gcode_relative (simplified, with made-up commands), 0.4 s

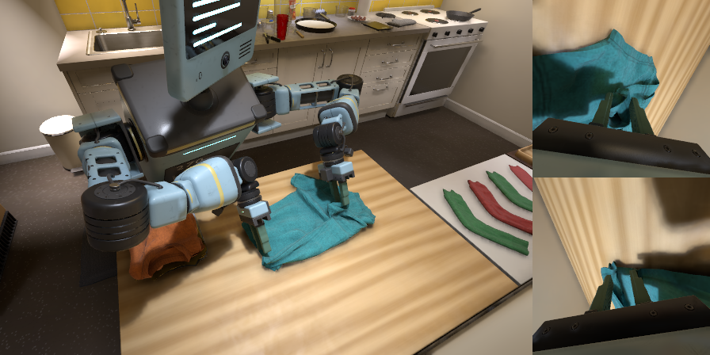R 474 -9 35, 66 -8 -75, -74 8 -66, 30. L 478 288 40, 57 -7 -82, 81 -9 57, 30. Base. Camera 782 -251 648, -58 45 -68, 58 81 4

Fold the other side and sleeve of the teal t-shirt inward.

T1 G91 G1 X-11.1 Y1.9 Z13.5 A0.3 B3.0 C0.9 S33.1
T2 G91 G1 X-12.5 Y1.2 Z17.7 A0.5 B4.5 C-4.6 S33.0
